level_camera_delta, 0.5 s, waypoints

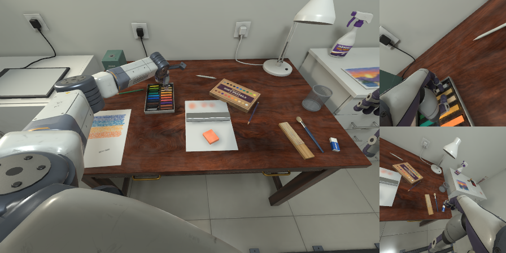R 337 244 196, 0 100 0, 47 0 88, 96, tips 15 -12 123, 21 106 124, 4 106 125, -13 107 122, -28 104 102. L -124 560 719, 1 100 -2, 11 -2 -99, 2, tips 17 -33 106, 19 -57 108, 6 -44 67, -10 -41 59, -21 -41 53. Base. Camera 1324, 0 78 63, 100 0 0

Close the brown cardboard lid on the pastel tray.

L465443426501501500503t500501500i499496500m500500507r500499505l500500505 B500500500
